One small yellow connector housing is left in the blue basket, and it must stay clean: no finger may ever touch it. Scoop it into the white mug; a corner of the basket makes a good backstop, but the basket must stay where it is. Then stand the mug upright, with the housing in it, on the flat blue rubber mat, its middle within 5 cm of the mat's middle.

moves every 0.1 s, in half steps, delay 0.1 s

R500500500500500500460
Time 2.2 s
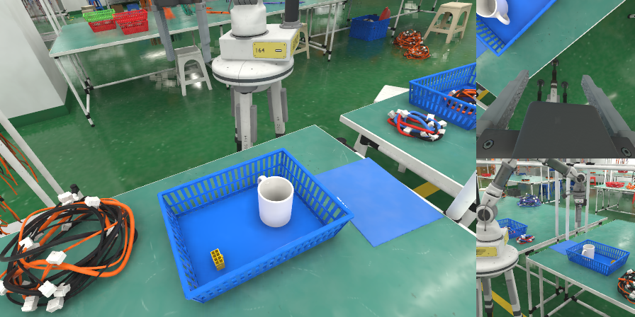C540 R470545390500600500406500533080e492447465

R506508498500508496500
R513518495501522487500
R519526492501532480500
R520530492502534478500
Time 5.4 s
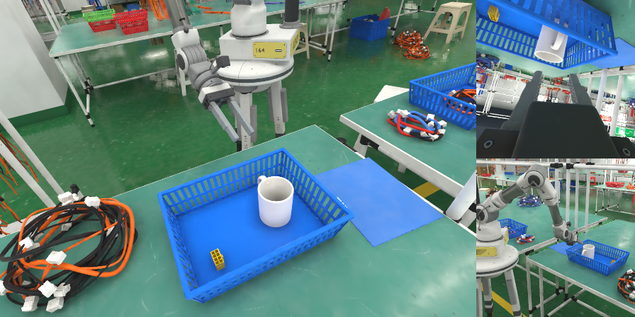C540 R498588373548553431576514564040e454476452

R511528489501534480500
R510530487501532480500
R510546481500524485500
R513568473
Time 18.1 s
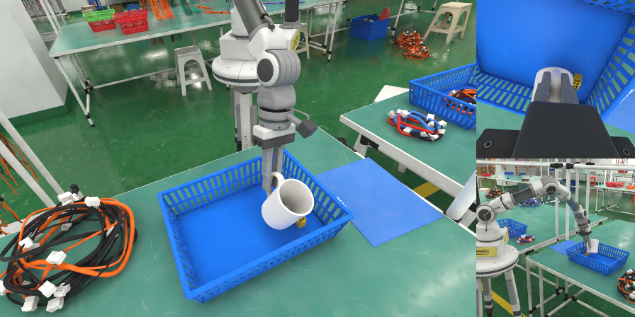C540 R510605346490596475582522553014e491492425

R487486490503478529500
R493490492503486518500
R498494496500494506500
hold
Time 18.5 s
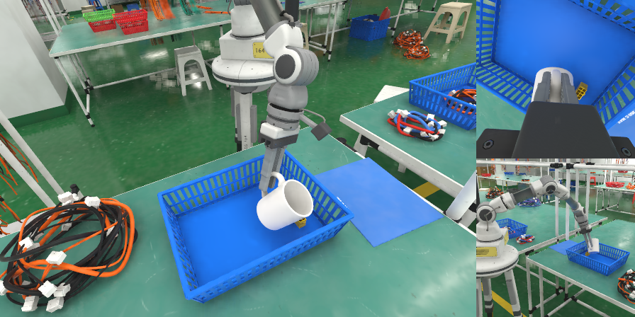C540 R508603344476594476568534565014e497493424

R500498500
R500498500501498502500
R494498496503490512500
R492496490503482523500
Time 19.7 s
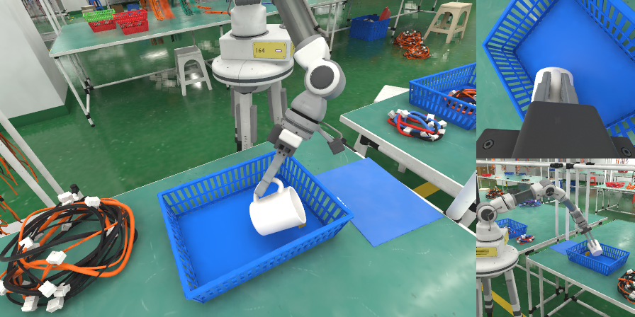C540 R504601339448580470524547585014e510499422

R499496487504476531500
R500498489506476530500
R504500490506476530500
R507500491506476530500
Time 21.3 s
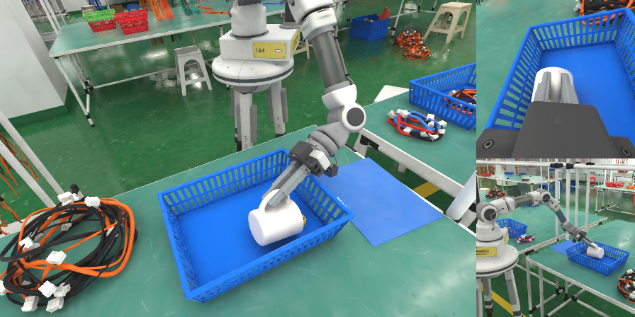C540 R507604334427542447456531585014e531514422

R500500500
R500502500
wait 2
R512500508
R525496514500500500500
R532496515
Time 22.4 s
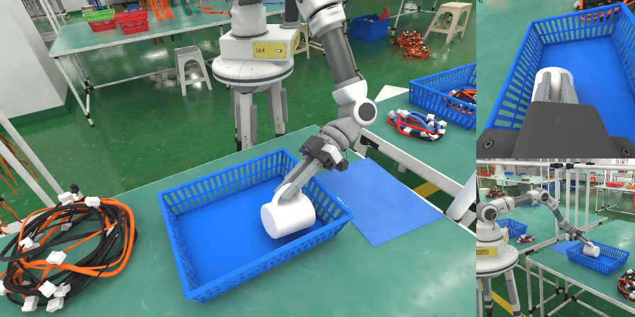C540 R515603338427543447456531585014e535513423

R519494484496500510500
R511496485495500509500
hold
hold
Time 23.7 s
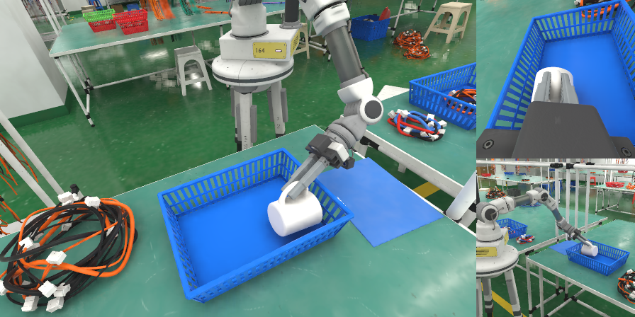C540 R518604340429546447457531585014e535512423

R490502513507500484500
R492496512507500484500
R492494507510500481500
R490494502511500474500
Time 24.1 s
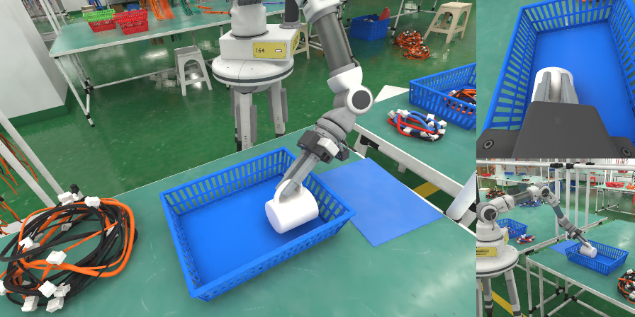C540 R515605342435557451461531587014e530504423

R486494502513500469500
R487494501514500466500
R491496499516500465500
R493498499516500465500
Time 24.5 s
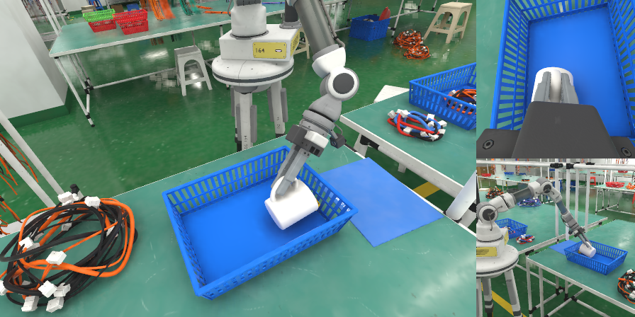C540 R513604343449574457468530590014e518496423

R495502498516500465500
R497502499513500469500
R505498502503500490500
R516496507493500514500
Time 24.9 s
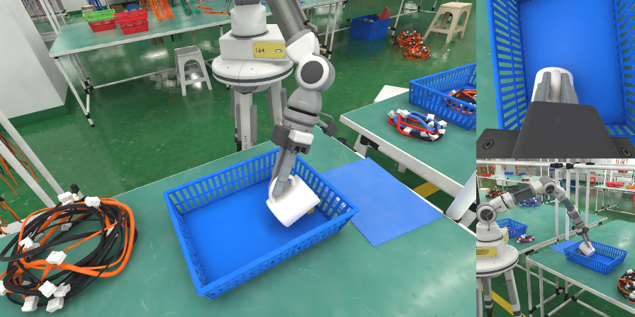C540 R512605342469589467475526593014e502494423

R526496511487500527500
R523494510487500527500
R519494510489500522500
R516496507493500514500
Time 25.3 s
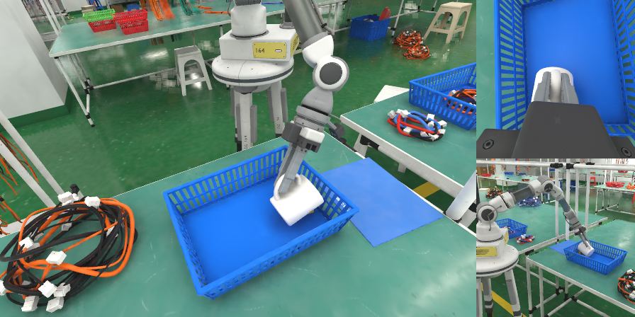C540 R516604344457581461471528591014e513494424

hold
hold
hold
hold
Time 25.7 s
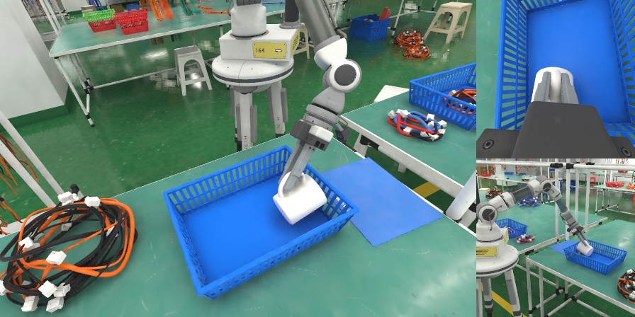C540 R518603345452577458469530590014e518494424

R477498490505498491500
R450498477511496480500
R422496467511496478500
R408496466508498482500
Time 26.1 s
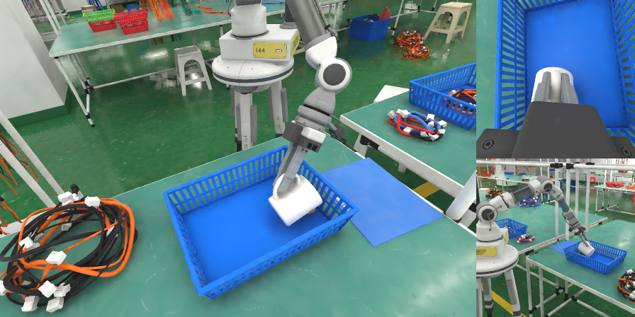C540 R513604343458582461470528591014e511494423

R401498469505500487500
R398498468
R398498468
R398498468
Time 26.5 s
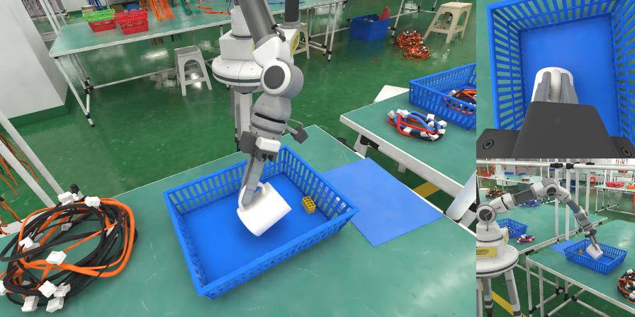C540 R492603336466587465472526592014e494496423

R394496468
R402496471499500498500
R426498476
R451498481
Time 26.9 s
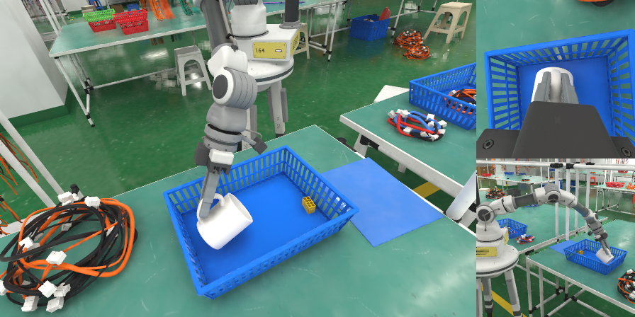C540 R471603329466587465472526592014e482503424

R469498482
R470498484
R479498491
R497498499
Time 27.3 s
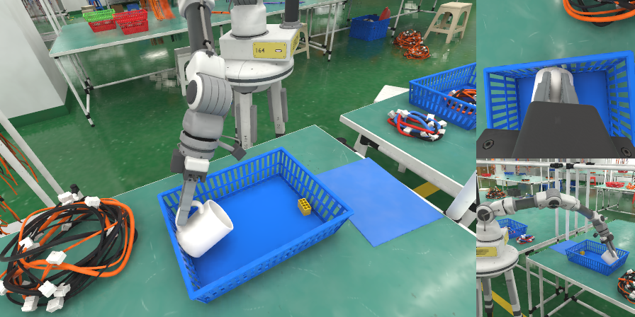C540 R462603325467587465472526592014e479509423

R518498508
R532498515
R525498514
R510496504
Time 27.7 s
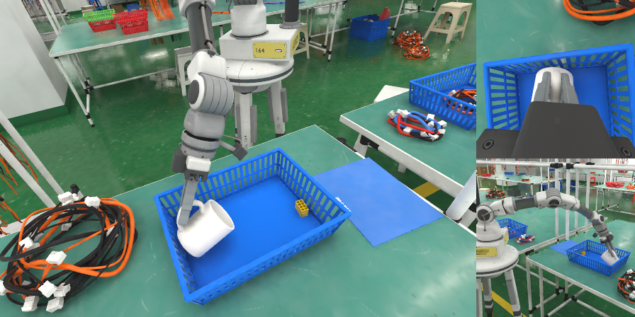C540 R465603326466587465472527592014e479507424

hold
hold
R543500506494500511500
R584500511488500524500e595468483
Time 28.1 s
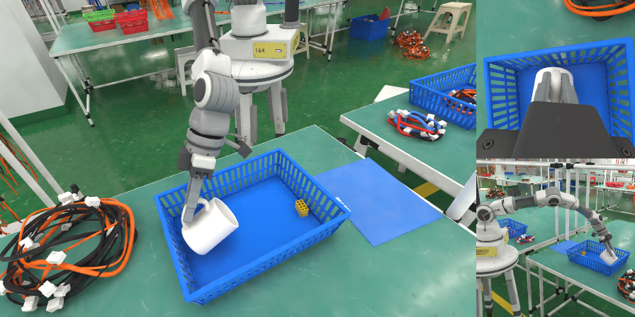C540 R466603327466587465472526592014e480506424

R611500513487500531500e623472484
R602498512489500531500e620494488
R594496513489500531500
R588494514489502532500
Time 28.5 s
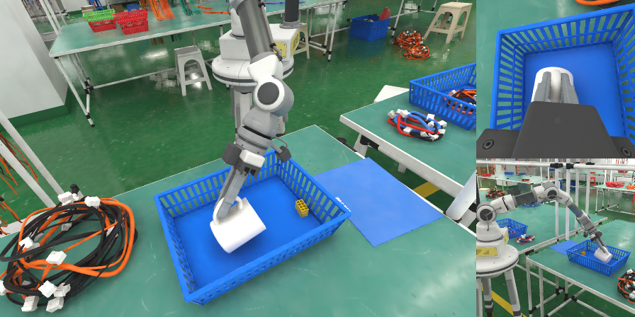C540 R485604329450576458466528590014e502501421

R573490515492502533500
R568488518494502537500
R562486520494504537500
R564488519494504537500
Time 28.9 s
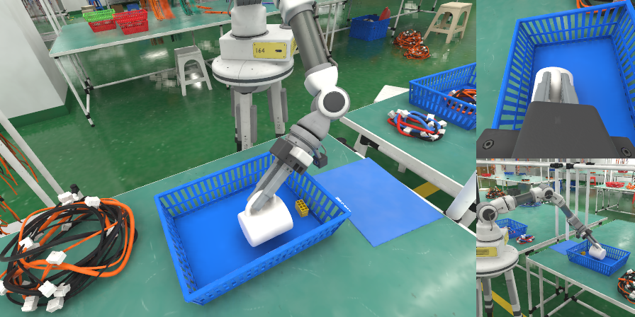C540 R501602333433558454461525589014e522507421

R556490516495504536500
R551494514495506536500
R542498513495510536500
R538502515497510536500
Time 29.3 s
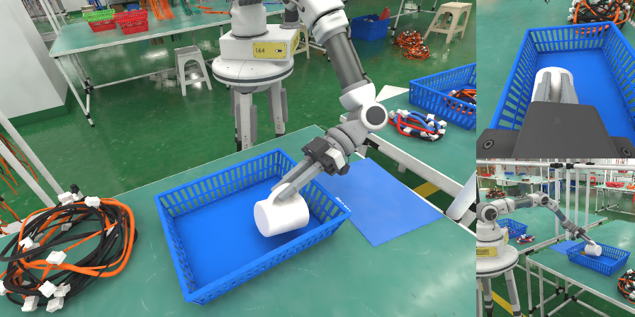C540 R513600336418536455459517589014e537521423

R524502512498506522500
hold
hold
hold
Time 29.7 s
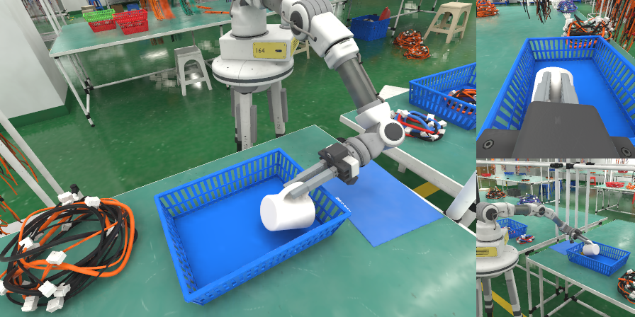C540 R519600338411522459461512591014e543537427

R522500506506502504500
R541500516510502509500
R531502528510496509500
R505500539504490505500
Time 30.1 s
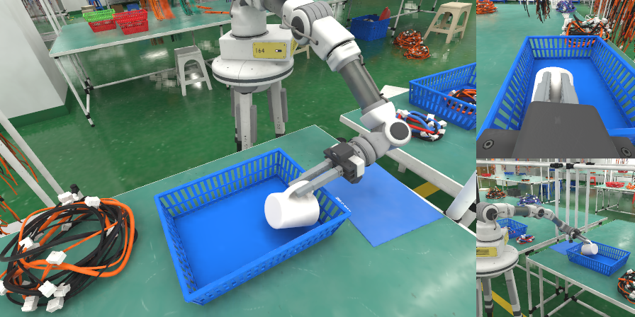C540 R523601340410521461462507592014e545542428

R487500553500488500500
R483500563494490496500
R483500554484492493500
R486502540477494490500
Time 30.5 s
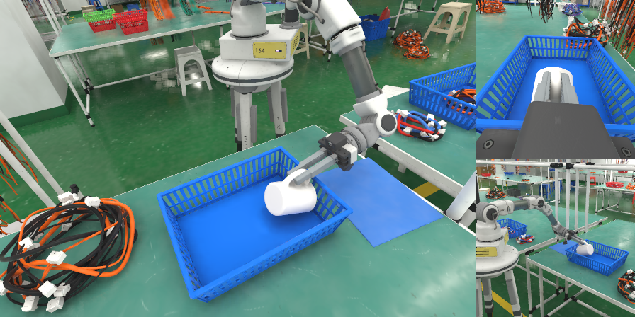C540 R522601350414520453454507588014e547524428

R492504529471496488500
R495504526471496486500
R498504516472496485500e515488509
R503506503476496484500
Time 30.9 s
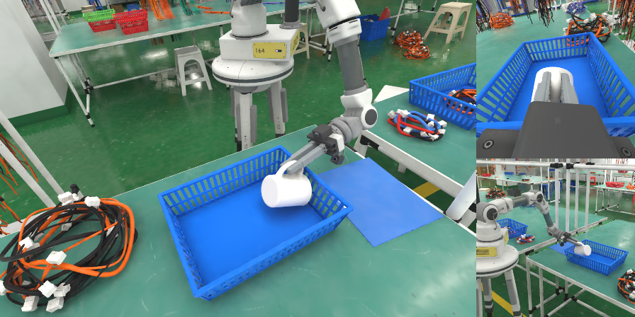C540 R520601357418517446452528583014e549517429

R514506475484496481500
R520504449493494477500
R521500435500494474500
R516494439504494472500
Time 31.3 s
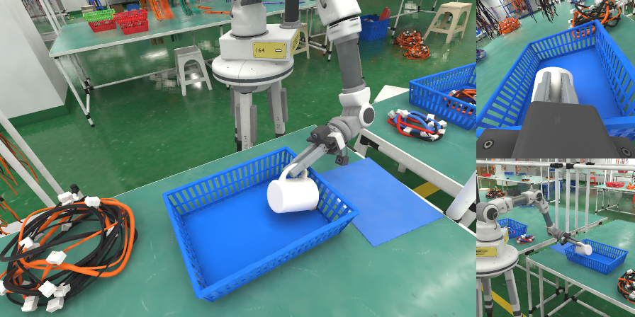C540 R522602353422522441454544577014e549516429

R503490460509494468500
R490490480512496467500
R481492490516496465500
R479496491517496467500
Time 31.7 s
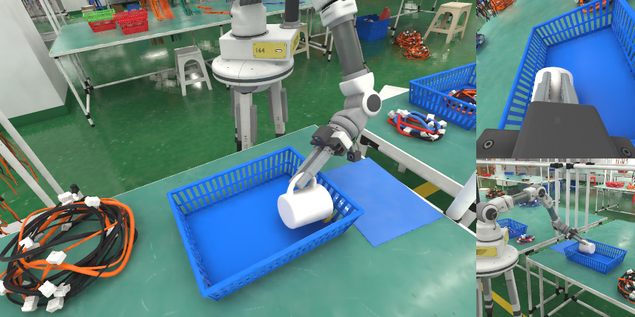C540 R523601344432543441462548579014e540506426

R479498491517498467500
R480500493518498469500
R482502492519498468500
R484502493518498469500
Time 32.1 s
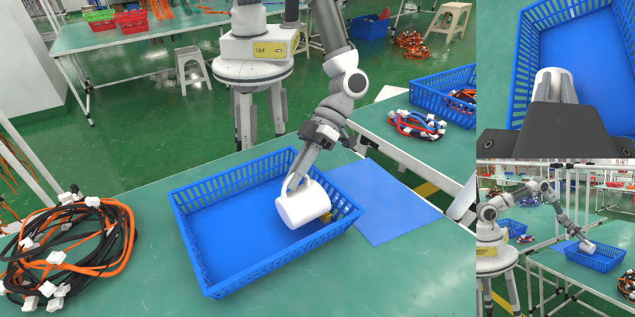C540 R519601342446565446471546584014e526495425

R490500496510498481500
hold
hold
hold
